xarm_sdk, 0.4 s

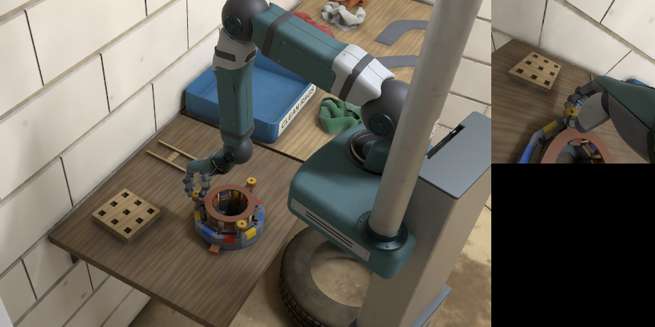R 494 111 102, -4 20 -98, 99 -9 -6, 15, tips 11 32 123, 25 58 125, 6 66 125. Base. Camera -300 812 1214, 48 -55 -68, -72 -70 5
arm.set_servo_cartesian([493.7, 111.0, 101.8, -176.4, -11.3, 84.3])
arm.set_gripper_position(129)
arm.move_thumb(10.7, 32.2, 123.0)
arm.move_index(25.3, 57.7, 124.7)
arm.move_middle(5.7, 65.8, 125.1)
base.move(0.0, 0.0, 0.0)

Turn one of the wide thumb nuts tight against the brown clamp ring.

arm.set_servo_cartesian([494.0, 109.8, 101.7, -176.4, -11.3, 84.2])
arm.set_gripper_position(0)
arm.move_thumb(25.0, 62.3, 109.9)
arm.move_index(20.9, 44.9, 118.9)
arm.move_middle(4.7, 45.9, 116.2)
